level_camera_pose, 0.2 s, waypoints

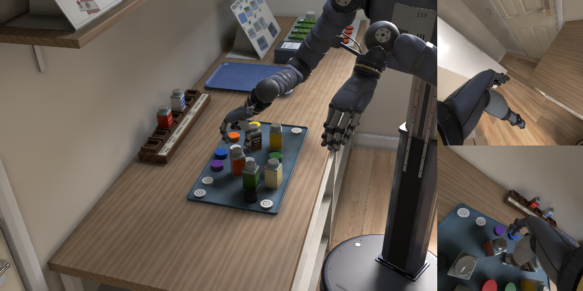R 1 886 1389, 0 100 0, -89 0 46, 49, tips 15 15 124, 24 79 125, 6 79 125, -10 41 66, -21 39 60. L 242 617 980, 0 100 0, 72 0 70, 96, tips 15 12 123, 21 -106 124, 4 -106 125, -13 -107 122, -28 -104 102. Base. Camera 1882, -4 54 84, 100 7 0
R500722597500600500411500546049t500500500i500500500m500500500r500500500l500500500 L560654495500600500572500570096t500500500i500500500m500500500r500500500l500500500 B500500500

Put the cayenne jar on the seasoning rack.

R500726597500600500411500546049r500500499
